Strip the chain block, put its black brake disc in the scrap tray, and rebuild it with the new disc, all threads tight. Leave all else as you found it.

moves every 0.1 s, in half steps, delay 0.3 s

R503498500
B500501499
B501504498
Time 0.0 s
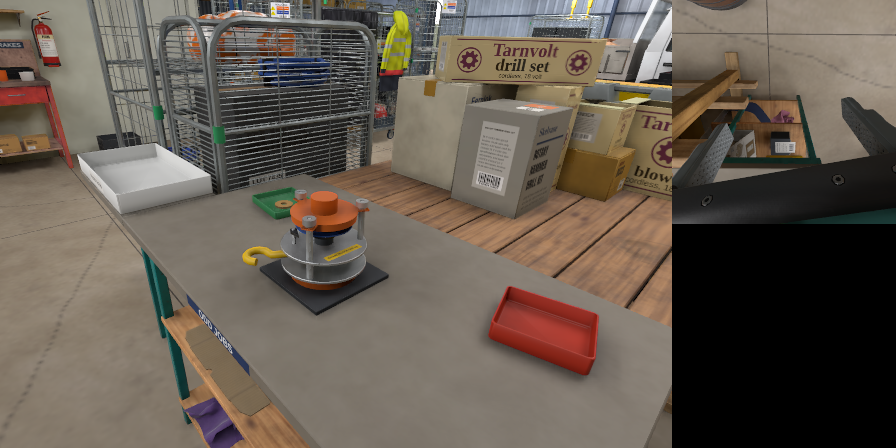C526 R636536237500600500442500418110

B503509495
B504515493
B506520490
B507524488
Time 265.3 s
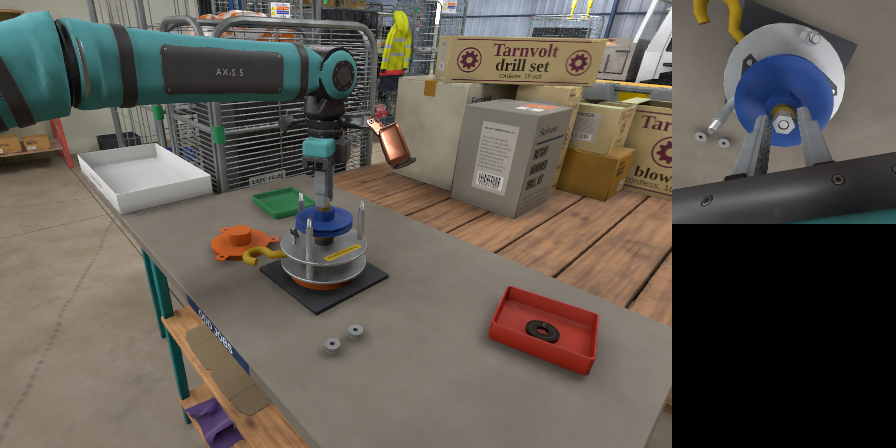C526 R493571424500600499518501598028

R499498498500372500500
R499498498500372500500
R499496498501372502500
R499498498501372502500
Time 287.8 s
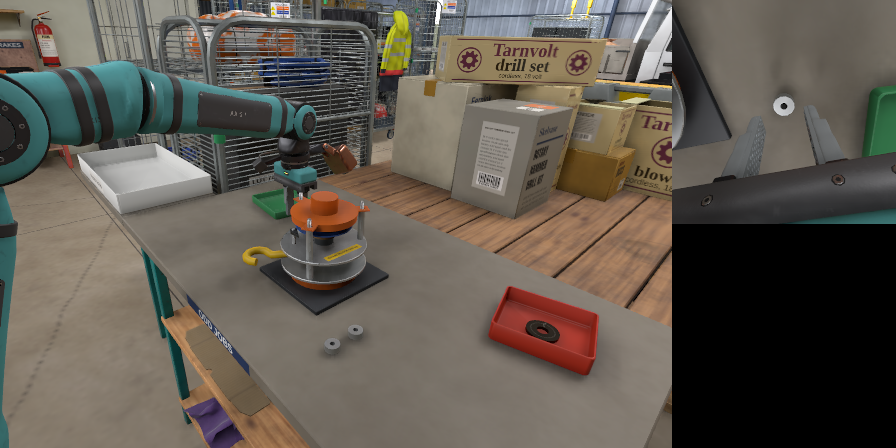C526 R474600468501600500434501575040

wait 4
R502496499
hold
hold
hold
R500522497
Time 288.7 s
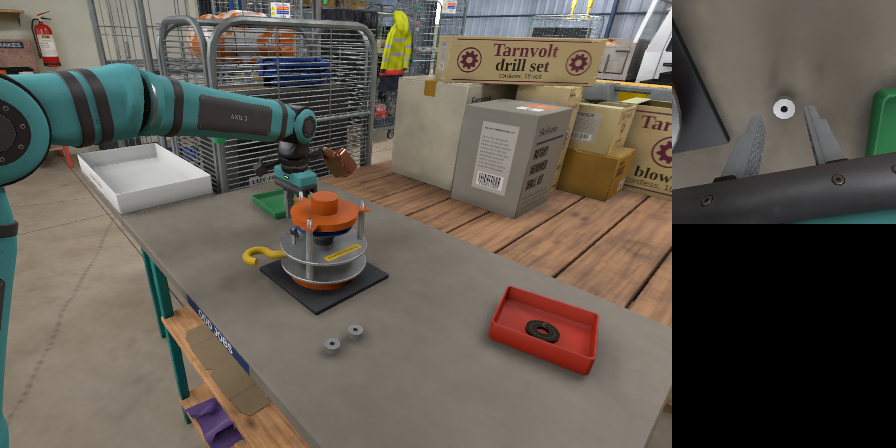C526 R475601468501600500434500575040

R500544497
R499554498
R499542498
R499522498
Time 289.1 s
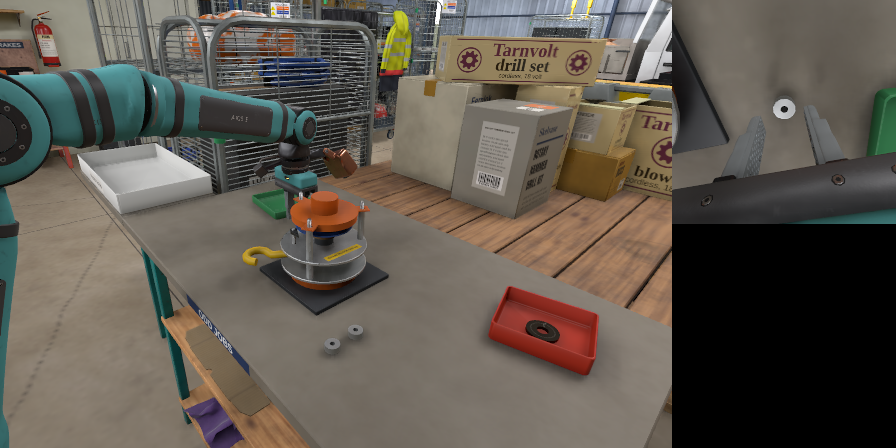C526 R475603468501600500434500575040

R500508497
hold
R500498497501500502460
hold
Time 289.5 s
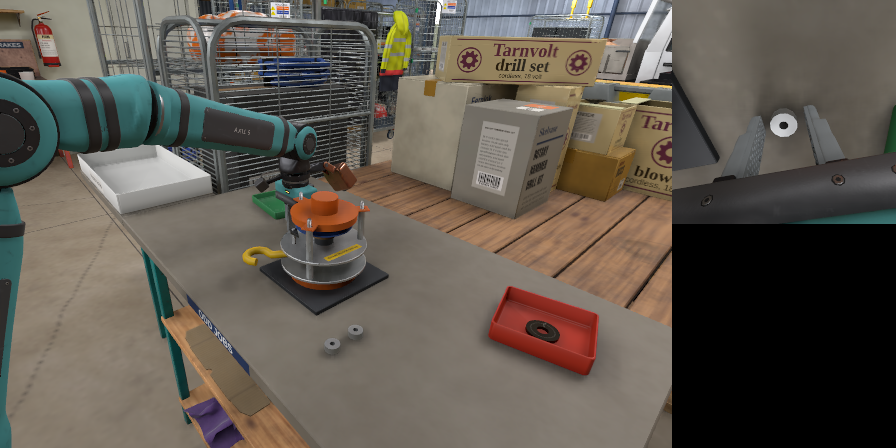C526 R475611468501600500434501575040

hold
R499498498
hold
hold
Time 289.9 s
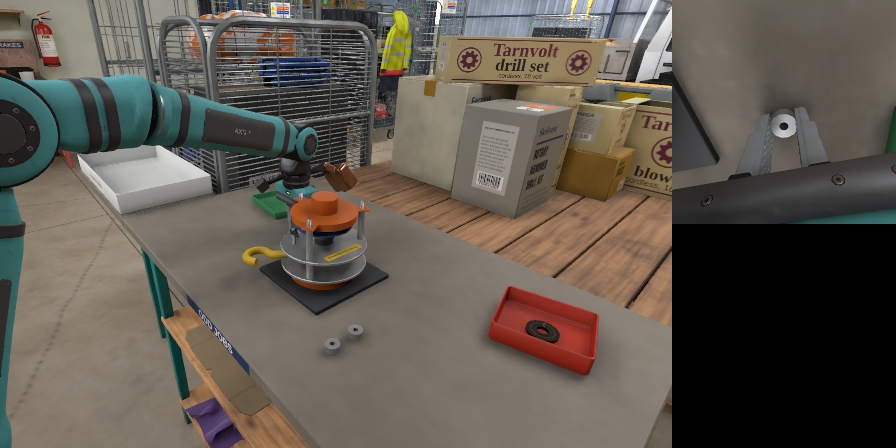C526 R475611468500600500434500575023

hold
hold
R499500498
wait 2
R499474498
R499446496500494500500
R501416492500472500500
R500404487500444500500
R502406483500412500500
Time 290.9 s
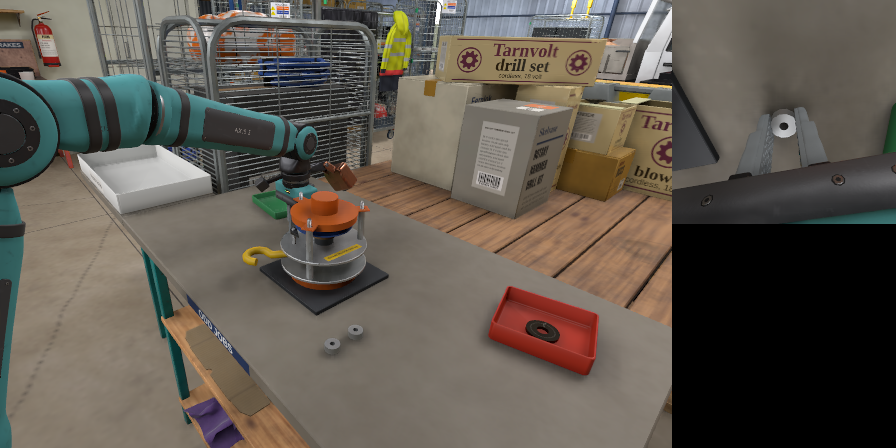C526 R475609468500600500434500575022

R502412480500390500500
R505422475500378500500
R505426472500376500500
R507428465500376500500
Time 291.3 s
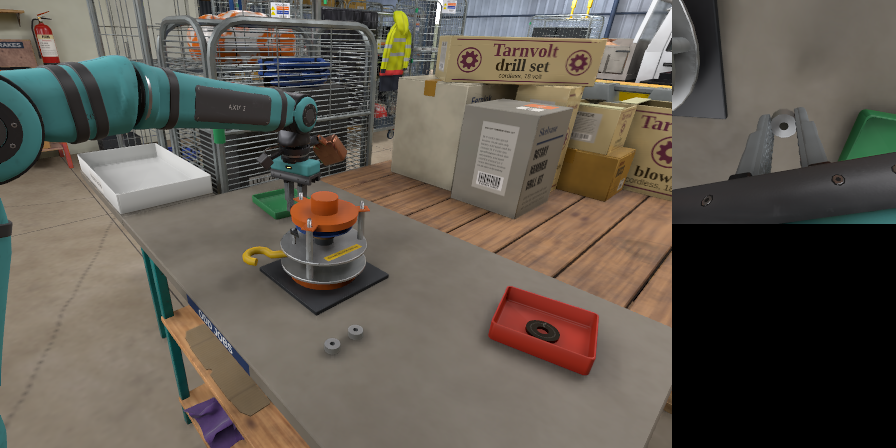C526 R475593466500600500410500544022

R508430460498376501500
R508436454498376501500
R509442448498376501500
R508446444500378500500
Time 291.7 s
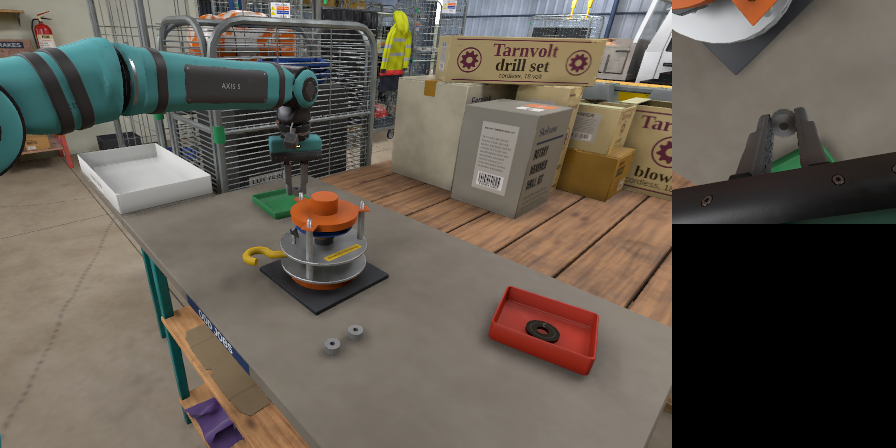C526 R476580461501600500406501467022

R510450440500380500500
R511458439498382501500
R513470437497382500500
R511482439497382500500
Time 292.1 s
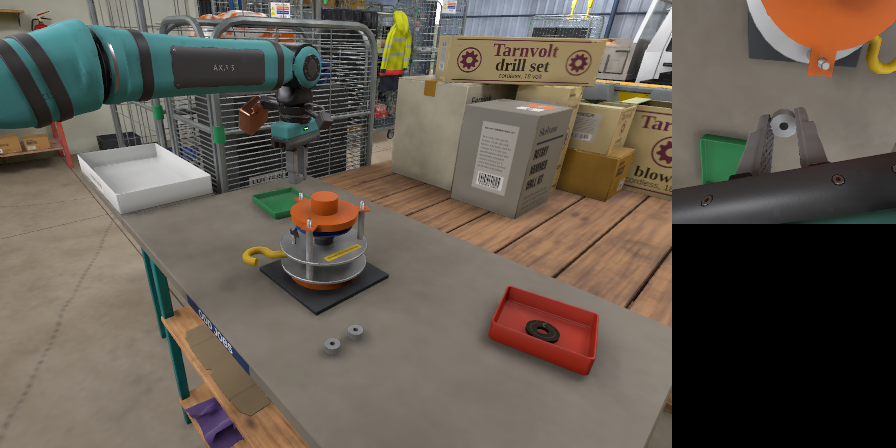C526 R477569452500600501457501410022

R507502450499390498500
R503522466500402500500
R503526485500432500500
R502516493
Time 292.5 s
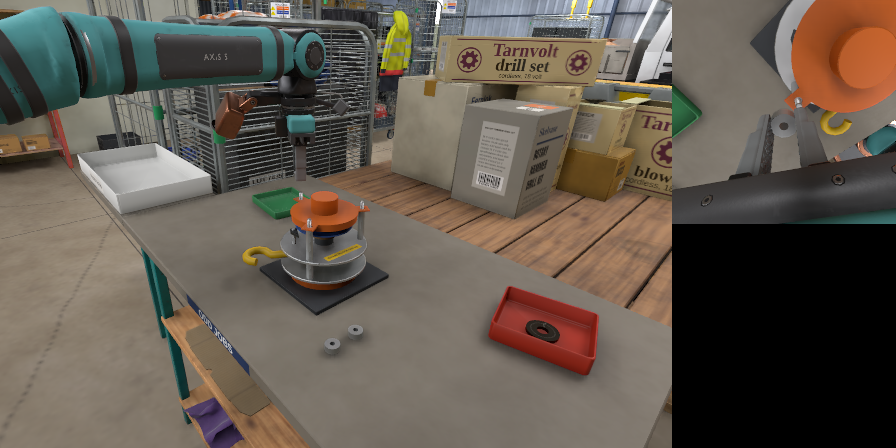C526 R480565441500600500530500405022

R500502497499490498500
hold
hold
R499508498
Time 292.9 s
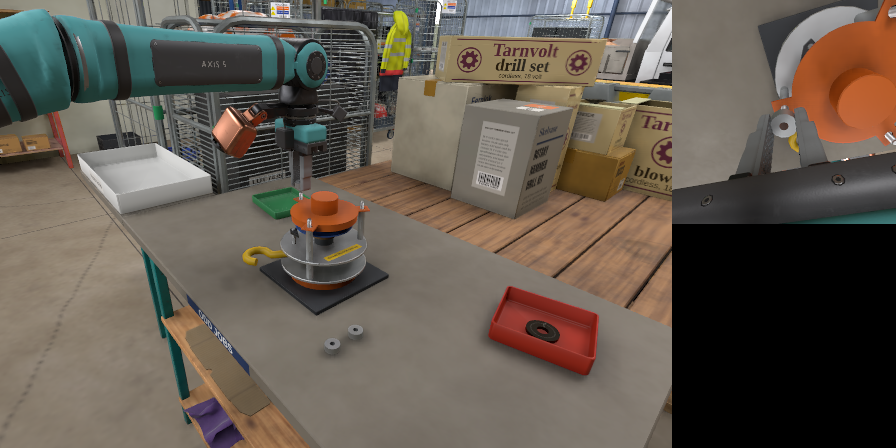C526 R480568438500600500564500423022

R499518498
R499516498
R499506498
hold
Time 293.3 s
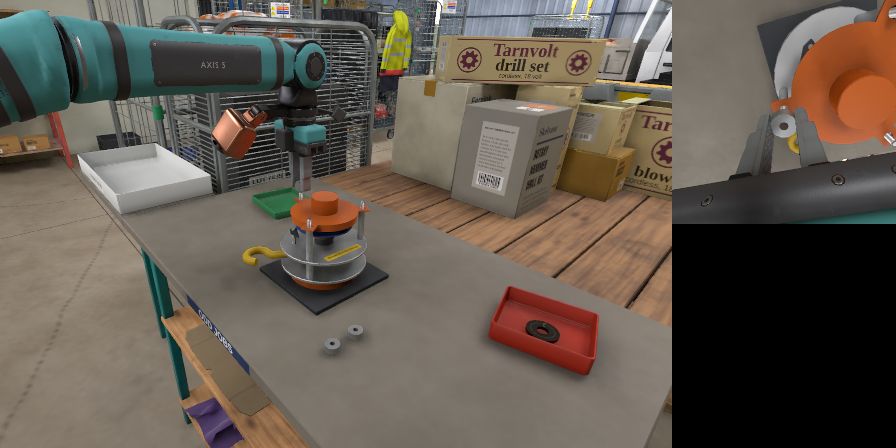C526 R480569438500600500564500423022

hold
R499506498
R499512498500508500500
R499512498500544500500
R499504498500588500500
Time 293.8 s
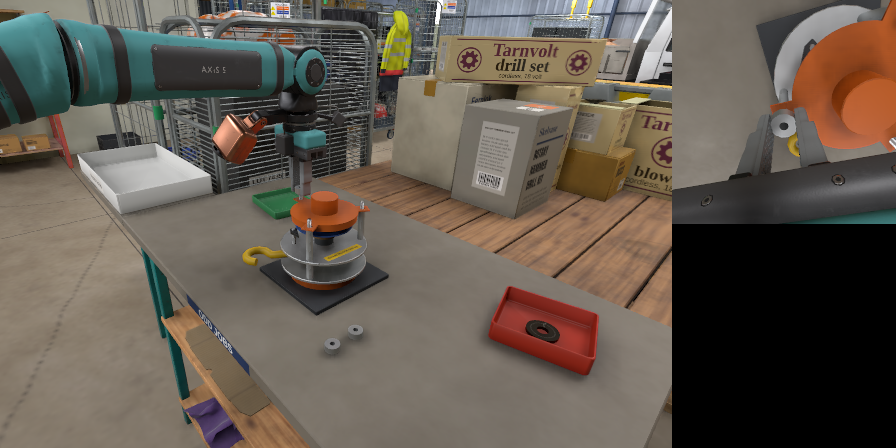C526 R480571438501600500564500423022

R499502498500618500500
R499502498500626500500
R499502498500628500500
R499502498500628500500
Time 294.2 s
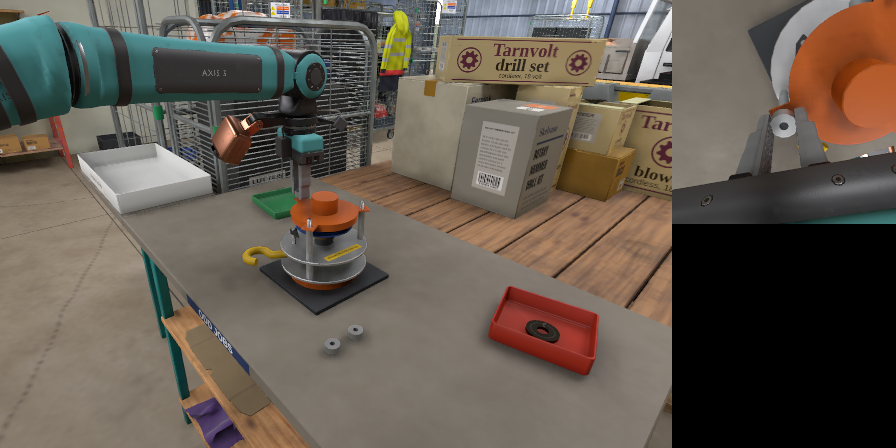C526 R480573438500600500544500410022

R499502498500628500500
R499502498500628500500
R499502498500628500500
R499502498500628500500
